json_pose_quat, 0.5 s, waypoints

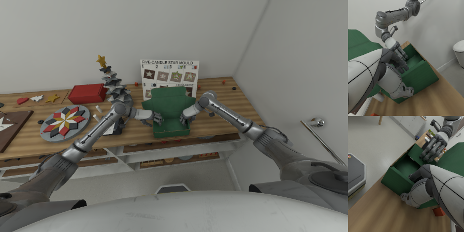R 549 -131 28, 0 0 -100, -11 99 0, 4, tips 18 46 132, 25 66 134, 7 65 133, -11 64 130. L 537 87 57, 1 -35 -94, -1 94 -35, 49, tips 14 -20 134, 25 -85 135, 6 -85 135, -12 -86 131. Base. Head -4 53. Camera 129 -6 692, 59 -5 -80, -8 -100 0
{"right": {"position": [0.549, -0.131, 0.028], "rotation": [0.001, 0.054, -0.999, 0.001], "gripper": 0.004, "thumb": [0.018, 0.046, 0.132], "index": [0.025, 0.066, 0.134], "middle": [0.007, 0.065, 0.133], "ring": [-0.011, 0.064, 0.130]}, "left": {"position": [0.537, 0.087, 0.057], "rotation": [0.003, -0.005, 0.984, -0.178], "gripper": 0.049, "thumb": [0.014, -0.020, 0.134], "index": [0.025, -0.085, 0.135], "middle": [0.006, -0.085, 0.135], "ring": [-0.012, -0.086, 0.131]}, "base": [0.000, 0.000, 0.000], "head": [-0.076, 0.932]}

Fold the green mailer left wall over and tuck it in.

{"right": {"rotation": [0.000, 0.054, -0.999, 0.000], "gripper": 0.000, "thumb": [0.011, 0.074, 0.118], "index": [0.023, 0.051, 0.128], "middle": [0.006, 0.056, 0.129], "ring": [-0.011, 0.060, 0.128]}, "left": {"position": [0.537, 0.091, 0.043], "rotation": [0.003, -0.003, 0.993, -0.119], "gripper": 0.035, "thumb": [0.014, -0.028, 0.132], "index": [0.024, -0.077, 0.135], "middle": [0.006, -0.081, 0.135], "ring": [-0.011, -0.077, 0.131]}, "head": [-0.074, 0.931]}
